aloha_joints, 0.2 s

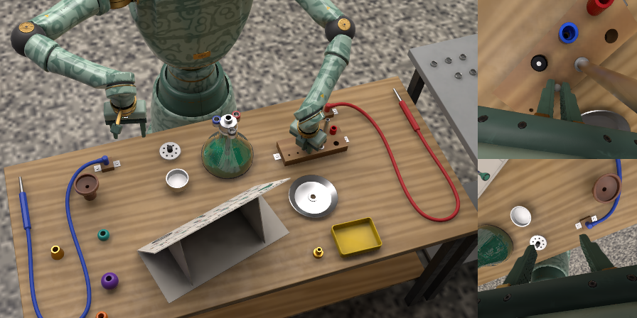R joints 112 61 -103 111 127 -104 95, 463 -301 254, 1 0 -100, -22 -98 0, 68. L joints 78 33 -91 76 102 -97 17, 533 242 46, -7 13 -99, 84 54 0, 11. Torso joints 289. Base. Camera 1534 -367 1719, -51 19 -84, 31 95 3
[1.353, 0.582, -1.593, 1.321, 1.789, -1.696, 0.302, 0.10, 1.952, 1.061, -1.795, 1.938, 2.220, -1.813, 1.652, 0.61, 0.289, 0.000, 0.000, 0.000]

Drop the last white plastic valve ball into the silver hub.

[1.365, 0.588, -1.594, 1.339, 1.802, -1.711, 0.317, 0.08, 1.953, 1.061, -1.795, 1.939, 2.220, -1.813, 1.652, 0.61, 0.289, 0.000, 0.000, 0.000]
